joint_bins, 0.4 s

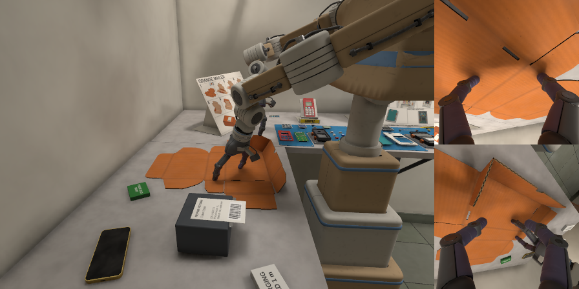R joints 64 28 -83 101 -62 -17 34, 354 -73 106, 6 43 -90, -48 80 35, 64, tips 0 -42 146, 0 39 146. L joints 65 12 -98 71 -47 -22 5, 442 72 18, 25 -25 -94, 70 72 -1, 99, tips 0 61 146, 0 -55 146. Torso joints 594. Base. Camera 414 800 412, 9 -92 -38, -100 -9 -1

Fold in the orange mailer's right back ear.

127 122 125 80 138 105 131 123 128 126 122 128 132 122 128 128 128 129 128 128 128 197 128 128 128 128 128 128 128 128 128 128
